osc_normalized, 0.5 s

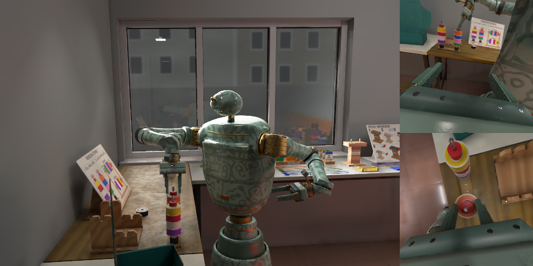R 498 -19 992, 25 25 -94, 71 -71 0, 41. L 148 285 943, 62 -77 -15, -78 -63 -4, 110. Base. Camera 1376 880 1419, -75 -64 -14, -65 76 -2

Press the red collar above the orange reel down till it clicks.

[0.003, 0.002, 0.042, 0.000, 0.000, 0.000, 1.00, 0.000, 0.000, 0.000, 0.000, 0.000, 0.000, -1.00, 0.000, 0.000, 0.000]
